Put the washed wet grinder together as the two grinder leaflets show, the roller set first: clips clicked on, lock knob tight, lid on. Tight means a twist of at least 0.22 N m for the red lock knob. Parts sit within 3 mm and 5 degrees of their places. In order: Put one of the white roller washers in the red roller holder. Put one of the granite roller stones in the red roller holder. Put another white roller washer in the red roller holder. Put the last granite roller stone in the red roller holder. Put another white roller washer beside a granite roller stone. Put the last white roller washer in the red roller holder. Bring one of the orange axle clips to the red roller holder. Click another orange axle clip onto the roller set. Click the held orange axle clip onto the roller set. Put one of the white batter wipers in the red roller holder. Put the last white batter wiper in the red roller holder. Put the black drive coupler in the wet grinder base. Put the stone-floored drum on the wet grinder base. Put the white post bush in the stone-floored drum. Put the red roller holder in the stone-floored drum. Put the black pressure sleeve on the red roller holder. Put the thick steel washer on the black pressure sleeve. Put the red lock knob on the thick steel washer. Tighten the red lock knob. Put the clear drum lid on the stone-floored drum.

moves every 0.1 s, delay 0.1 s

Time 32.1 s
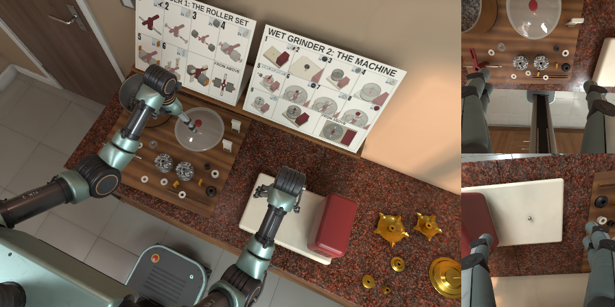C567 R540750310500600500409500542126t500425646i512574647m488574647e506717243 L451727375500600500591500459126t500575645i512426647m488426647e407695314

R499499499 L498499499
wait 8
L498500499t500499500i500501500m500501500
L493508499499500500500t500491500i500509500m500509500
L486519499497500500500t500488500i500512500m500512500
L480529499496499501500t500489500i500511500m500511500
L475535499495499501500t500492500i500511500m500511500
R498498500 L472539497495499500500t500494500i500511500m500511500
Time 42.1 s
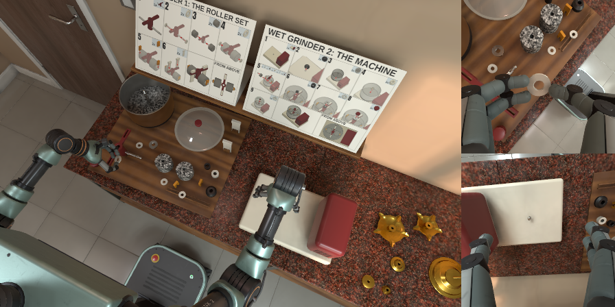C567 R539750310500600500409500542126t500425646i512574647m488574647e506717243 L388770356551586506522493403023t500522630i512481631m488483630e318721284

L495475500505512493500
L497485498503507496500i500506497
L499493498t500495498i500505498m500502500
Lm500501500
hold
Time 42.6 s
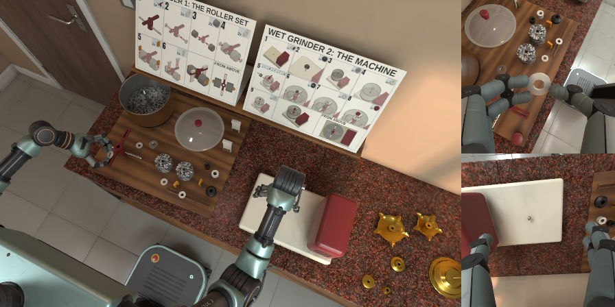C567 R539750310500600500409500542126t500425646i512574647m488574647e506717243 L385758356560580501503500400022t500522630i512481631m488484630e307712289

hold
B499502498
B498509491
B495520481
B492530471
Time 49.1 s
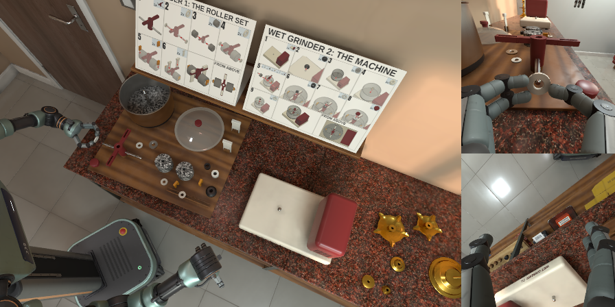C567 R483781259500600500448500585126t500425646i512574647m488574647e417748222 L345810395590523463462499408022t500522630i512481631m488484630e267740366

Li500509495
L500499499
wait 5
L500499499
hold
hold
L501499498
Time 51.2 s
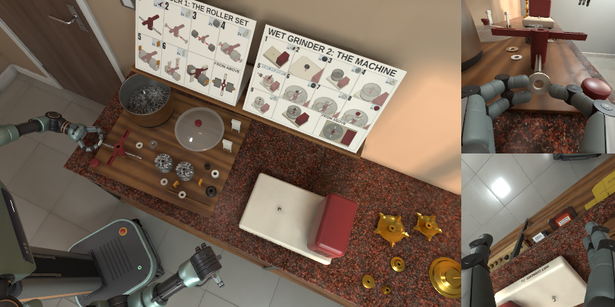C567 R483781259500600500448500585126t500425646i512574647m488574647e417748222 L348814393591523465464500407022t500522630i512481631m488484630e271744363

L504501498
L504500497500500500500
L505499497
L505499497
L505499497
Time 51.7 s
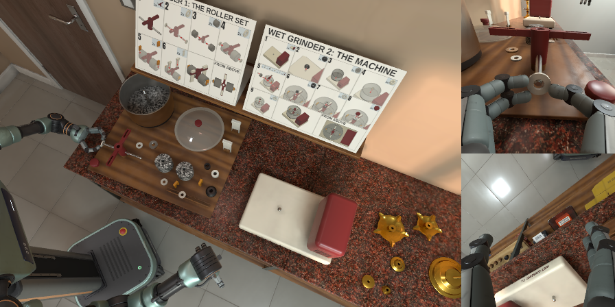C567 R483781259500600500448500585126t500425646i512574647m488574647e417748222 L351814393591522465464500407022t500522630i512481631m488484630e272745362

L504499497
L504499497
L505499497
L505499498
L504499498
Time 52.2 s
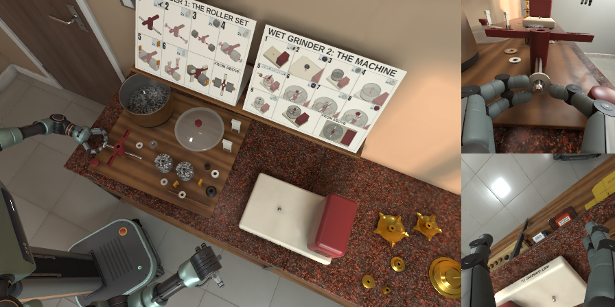C567 R483781259500600500448500585126t500425646i512574647m488574647e417748222 L354814391591522465464500407022t500522630i512481631m488484630e273746361

L504499497
L505499497
L505499497
L504499498
hold
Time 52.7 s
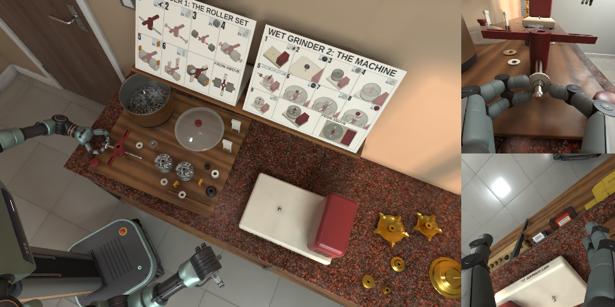C567 R483781259500600500448500585126t500425646i512574647m488574647e417748222 L357814390591522465464500407022t500522630i512481631m488484630e273747361

hold
hold
L509499495
L518499491
L523499490
L523499491
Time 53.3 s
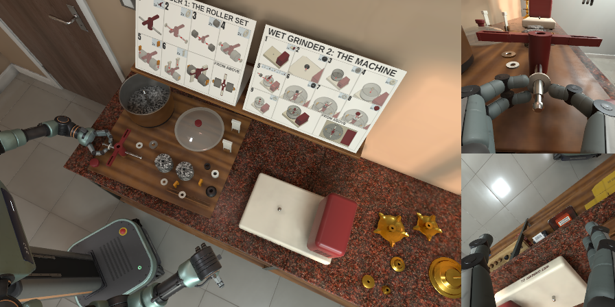C567 R483781259500600500448500585126t500425646i512574647m488574647e417748222 L361814389591522465464500407022t500522630i512481631m488484630e275748360

L518499492
L512499494
L506499496
L502499499t500495498i500508496m500503499
hold
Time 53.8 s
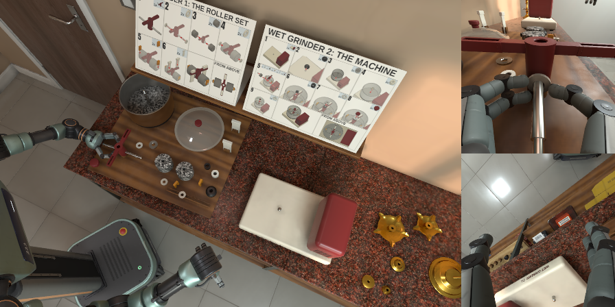C567 R483781259500600500448500585126t500425646i512574647m488574647e417748222 L370814385591522465464500407022t500522630i512480630m488485630e278751357

hold
Lt500496498i500506497
Lt500499499i500502499m500499500
Lt500501500i500499500m500498500
Lt500502500i500498500m500497500
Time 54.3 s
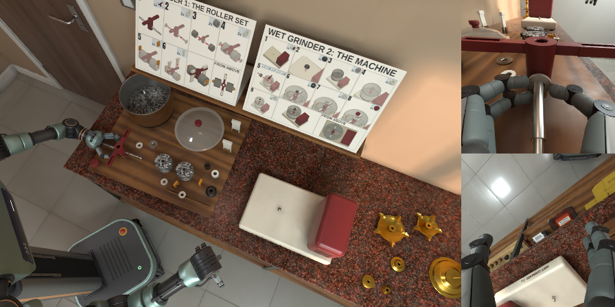C567 R483781259500600500448500585126t500425646i512574647m488574647e417748222 L370814385591522465464500407021t500522630i512481630m488487630e278751357

Lt500504500i500496500m500496500
Lt500505500i500495500m500495500
Lt500507501i500492501m500487501
hold
Lt500503500
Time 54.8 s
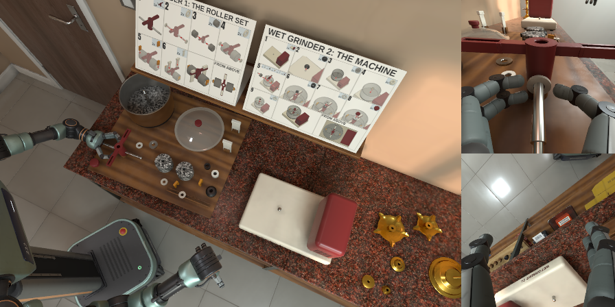C567 R483781259500600500448500585126t500425646i512574647m488574647e417748222 L370814385591522465464500407037t500529630i512474630m488477630e278751357

hold
L497499500t500500499
L490496503
L483491506
L484482505
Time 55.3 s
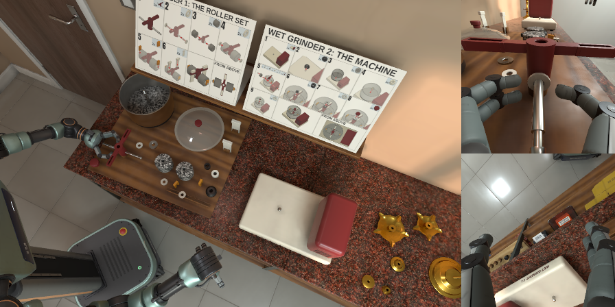C567 R483781259500600500448500585126t500425646i512574647m488574647e417748222 L367813386591523465464500407042t500531630i512471631m488472631e277750358

L489474503
L494474501
L497479500
L499488499
L499496499
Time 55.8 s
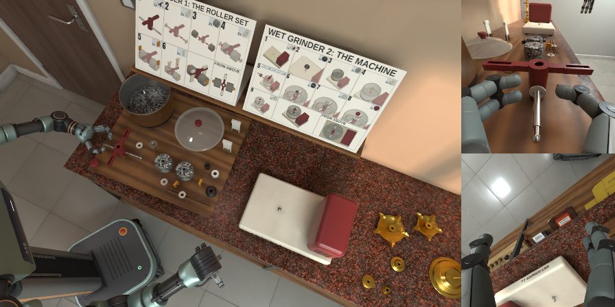C567 R483781259500600500448500585126t500425646i512574647m488574647e417748222 L363802388591523465464500407042t500531629i512471631m488472631e266742362

hold
hold
L499496503505504500500t500503501i500496501m500496501
L499492506511508501500t500506507i500488512m500488512
L500488509515512502500t500515515i500484515m500484515
L501486509518515502500t500520514i500481512m500481512
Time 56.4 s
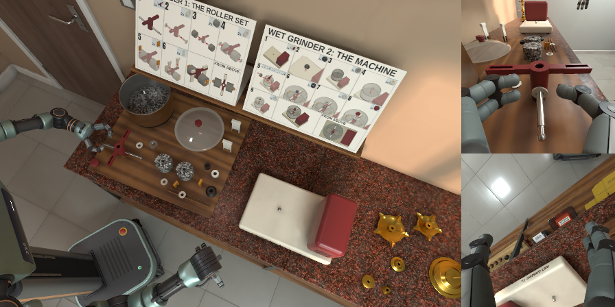C567 R483781259500600500448500585126t500425646i512574647m488574647e417748222 L363800389589526462459507409050t500533632i512466635m488466635e265739365

L503485508521517502500t500515508m500487505
L505485505523518501500
L507485501523518501500i500498500
L509484498523518500500t500501499
L511485495523518499500
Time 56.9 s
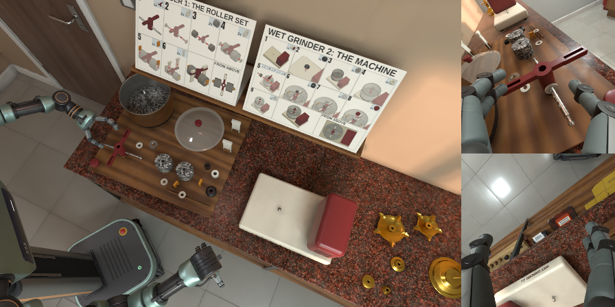C567 R483781259500600500448500585126t500425646i512574647m488574647e417748222 L364794393575544451435534432089t500553646i512447647m488447646e267732375

L512485492523519498500
L513485490522519497500
L513486488522519496500
L513488486521519495500
L514488486521519494500
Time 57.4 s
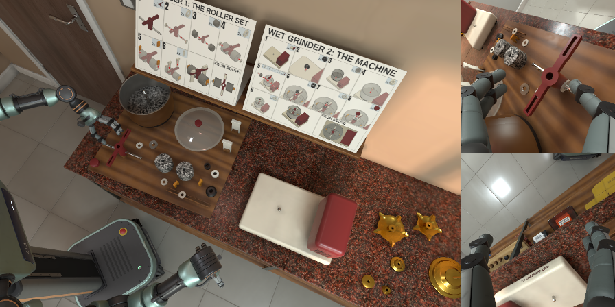C567 R483781259500600500448500585126t500425646i512574647m488574647e417748222 L371787389558566451420558483090t500554645i512447647m488447646e270730379

L515490486521519494500
L515491487522519493500
L516494487521518492500
L517496487521518492500
L518499488521518492500
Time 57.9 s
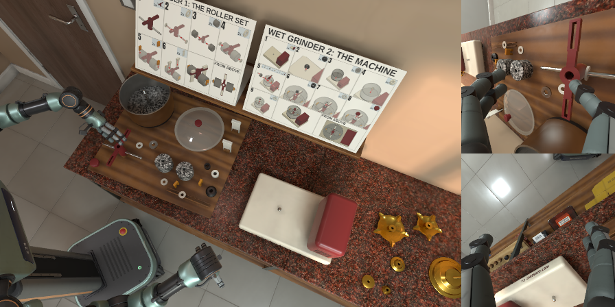C567 R483781259500600500448500585126t500425646i512574647m488574647e417748222 L379783383551576460429563532090t500554645i512447647m488447646e276738376

L520502488521519492500
L522505488520519492500
L523508488520520492500
L524510488519521493500
L526511489518521493500
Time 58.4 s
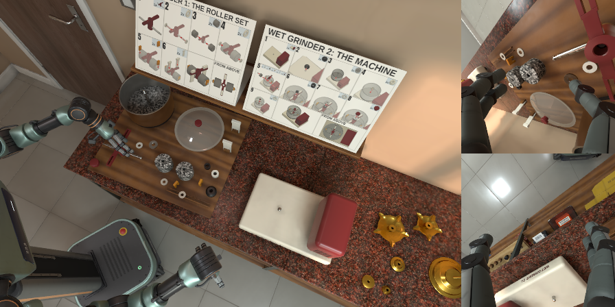C567 R483781259500600500448500585126t500425646i512574647m488574647e417748222 L391785376551582474462548579090t500554645i512447647m488447646e290753361

L527513491517522494500
L528514493518523495500
L528513495517523496500
L528513496515523496500
L526512497514522497500
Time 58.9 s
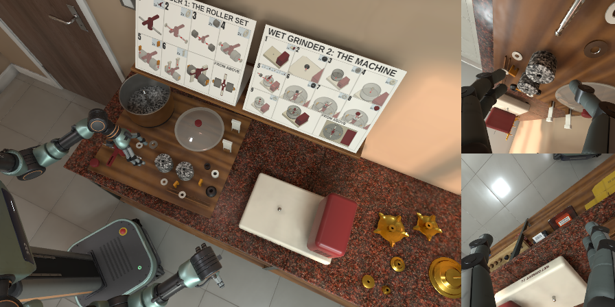C567 R483781259500600500448500585126t500425646i512574647m488574647e417748222 L407793372550584480504520598090t500554645i512447647m488447646e310761346

L522509498512519498500
L516506499509514498500
L511505499506509499500
L505502499504505500500
hold
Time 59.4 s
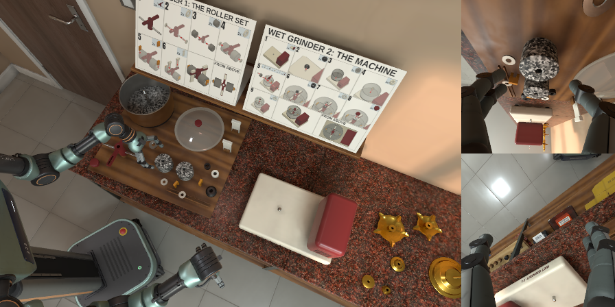C567 R483781259500600500448500585126t500425646i512574647m488574647e417748222 L419798371547586481536501593090t500554645i512447647m488447646e324760341

L499499500
hold
L499501500
L501507499
L503515498499499499500
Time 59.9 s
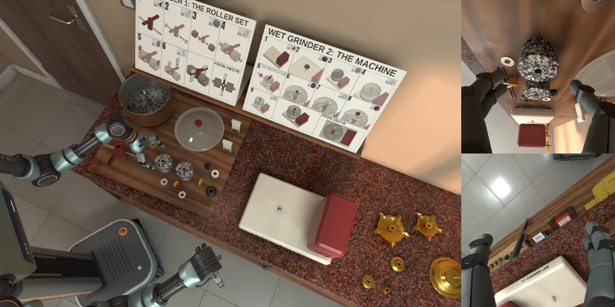C567 R483781259500600500448500585126t500425646i512574647m488574647e417748222 L419799371546587482537500593090t500554645i512447647m488447646e325760341

L505519498
L505520498
L505519498
L504519497
L503516498
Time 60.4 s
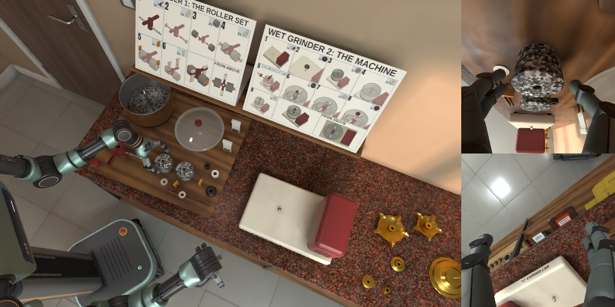C567 R483781259500600500448500585126t500425646i512574647m488574647e417748222 L422810370547586481536500593090t500554645i512447647m488447646e327760339

L501512499
L500506500
hold
L499499499
hold
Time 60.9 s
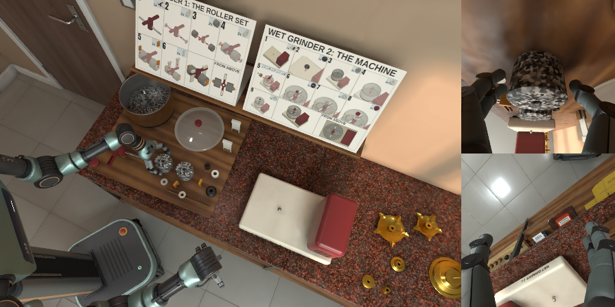C567 R483781259500600500448500585126t500425646i512574647m488574647e417748222 L423814370547586482536500593090t500554645i512447647m488447646e328760339

hold
hold
L498499501
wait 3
Lt500495500i500505500m500506500
hold
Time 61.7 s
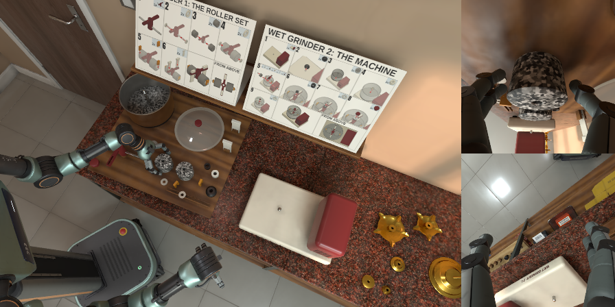C567 R483781259500600500448500585126t500425646i512574647m488574647e417748222 L423814370547586482536500593089t500554645i512447647m488447646e327760339

Li500505500
Lt500498500i500505500m500505500
Li500505499m500505498
Lt500498500i500505498m500505497
Lt500497500i500505495m500506493
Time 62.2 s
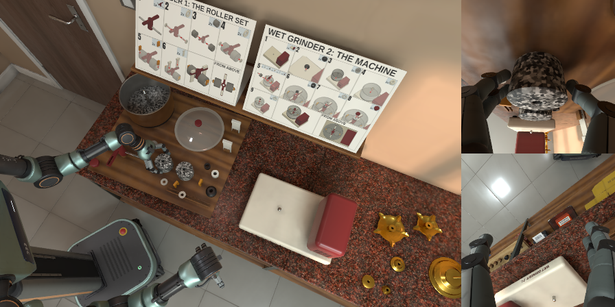C567 R483781259500600500448500585126t500425646i512574647m488574647e417748222 L423814370547586482536500593076t500549645i512455646m488456645e327760339

Lt500496500i500506494m500501501
Lt500496498i500500501
Lt500489499i500507501m500511499
Lt500476497i500518499m500521495
Lt500467494i500527495m500527492
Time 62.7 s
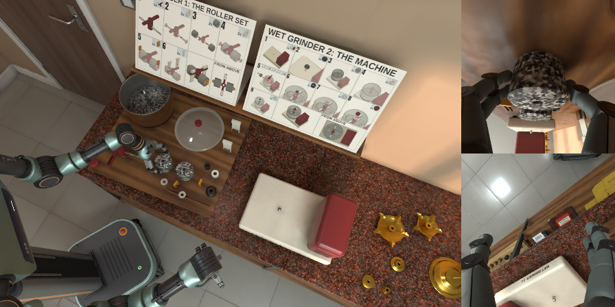C567 R483781259500600500448500585126t500425646i512574647m488574647e417748222 L423814370547586482536500593070t500545645i512459644m488458644e327760339

Li500525495
Lt500466493i500525492m500526491
hold
L499499501
hold
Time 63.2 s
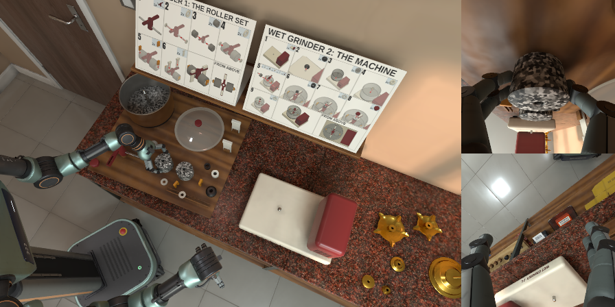C567 R483781259500600500448500585126t500425646i512574647m488574647e417748222 L423814370547586482536500593068t500544645i512460642m488459642e327760339

hold
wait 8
R494504506502505501500t500508500i500492500m500492500 L497489502
R488510512505511502500t500512500i500488500m500488500 L494478503
R483514517506517503500t500511500i500489500m500489500 L491467502499500500500
R479516520507520504500t500508499i500490499m500490499 L485460501498500500500t500465492i500523495m500524494
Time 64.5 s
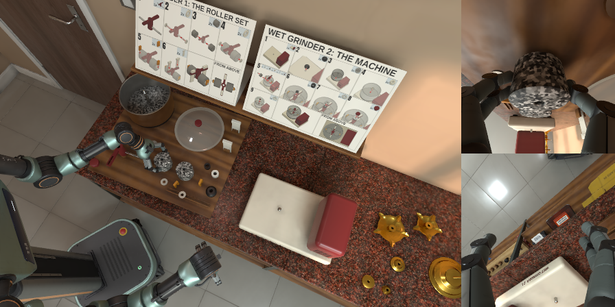C567 R481783262498600503455496589116t500433646i512566647m488566647e416749222 L422811370547586482536500593068t500545645i512461641m488460641e326760339

R475517522507522506500t500507500i500489500m500489500 L482456500498500500500
R471516524507524509500t500506500i500489500m500489500 L481456500498500500500
R470513525506524512500t500506500i500488500m500488500 L484461500498500501500
R469511525504523514500t500507499i500491498m500491498 L487467500498500501500
R468510525503522516500t500508500i500496500m500496500 L490474500498500500500
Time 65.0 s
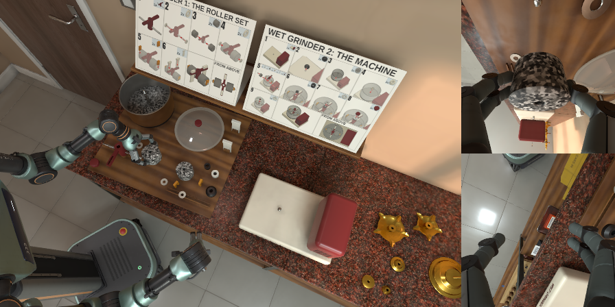C567 R467792275488598518497482598088t500444646i512549647m488549647e407754225 L413790370546586479536504593068t500545645i512461641m488460641e321761343

R468509524503521516500t500508500i500497499m500497499 L492482499
R467507525502521517500t500499500i500496499m500496499 L495488499
R467506525502521518500t500509500i500488498m500488498
R467505524502520518500t500503500i500501500m500501500
R468504523501519518500t500504500i500500501m500500501
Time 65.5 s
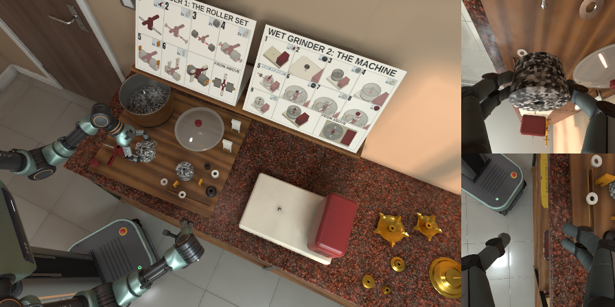C567 R449797289468590531542484590070t500452646i512539645m488539645e400757231 L410782370546586478536505593068t500545645i512461641m488460641e319760347

R472503521500517516500t500500498i500505500m500505500
R477502517500514514500i500503500m500503500
R482501513501511511500t500500499
R486500509501507507500
R493500504500503503500
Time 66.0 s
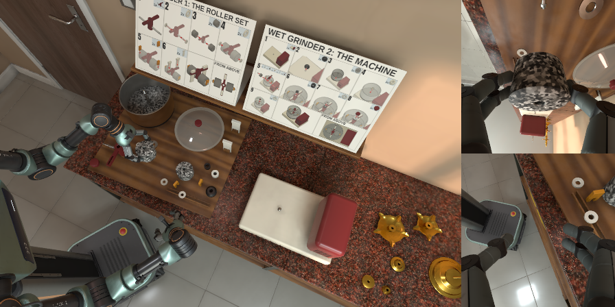C567 R435799300455579542569500573069t500456644i512542645m488542645e393760234 L410782371546586477536505593068t500545645i512461641m488460641e319760347

R498499500500501501500
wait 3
R499499499
hold
R498498498
L499497498
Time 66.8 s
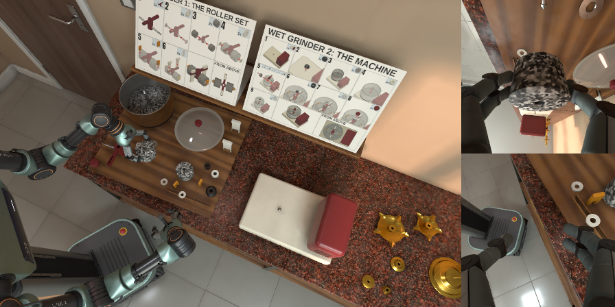C567 R433799301454577544571502571069t500456644i512543645m488543645e392760234 L410782370546586477536505593068t500545645i512461641m488460641e319760347

hold
hold
Lt500465491m500523495
B501500503
B502502512
B504504526
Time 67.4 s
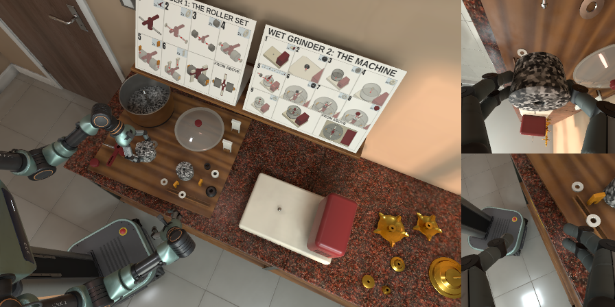C567 R433799301454577544570502571069t500456644i512543645m488543645e392760234 L410782370546586478535505593068t500545645i512461641m488460641e319760346

R499499501 L498498501 B506506539
B508507550
B510509559
B511510567
B511511572
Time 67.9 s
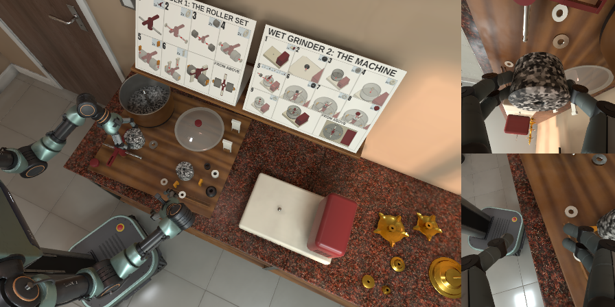C567 R427799323447577536558502581069t500456644i512543645m488543645e398760250 L394782387549586485520505598068t500545645i512461642m488460642e308760349

B511511574
B511511572
B511510569
B510509563
L500497498500499500500 B509508556
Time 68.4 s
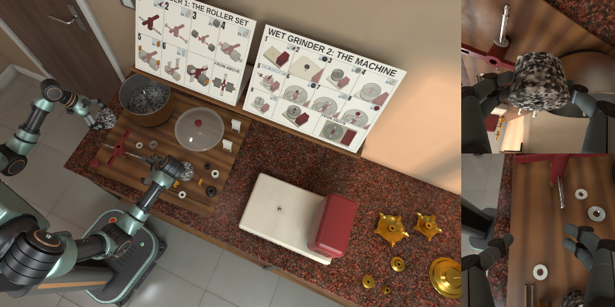C567 R409799358440577520534502594069t500456644i512543645m488543645e401760280 L360783411551586499493506600068t500545645i512461642m488460642e287760350

B508507546
B506505536
B503503522
hold
hold
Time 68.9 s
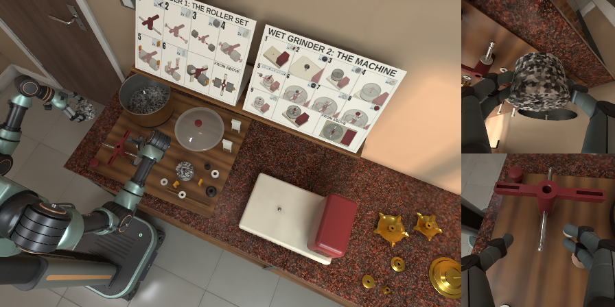C567 R395799375437577510518502598069t500456644i512543645m488543645e399760296 L337783420551586507476506597068t500545645i512461642m488460642e275760348

hold
hold
hold
hold
hold
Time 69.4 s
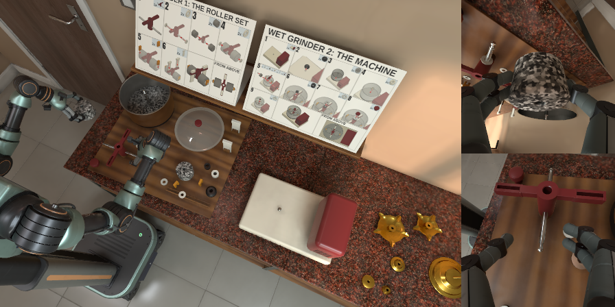C567 R395799375437577510518502598069t500456644i512543645m488543645e399760296 L338782419550586507476506597068t500545645i512461642m488460642e275760348

hold
R497503505498502501500
R494507512495505502500
R493508516493506503500
R493508516493506503500
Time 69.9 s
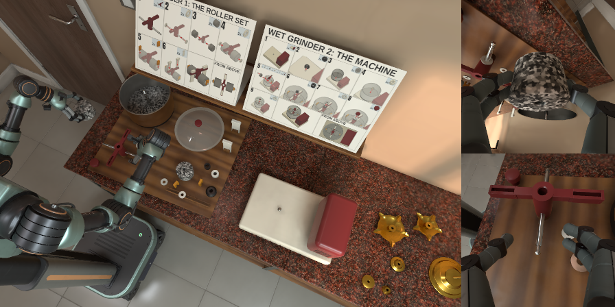C567 R394800378436577509522506597069t500456644i512543645m488543645e398759300 L337782419550586507476506597068t500545645i512461642m488460642e275760348

R494507513495505502500
R495505509496504501500
R498502504
hold
hold
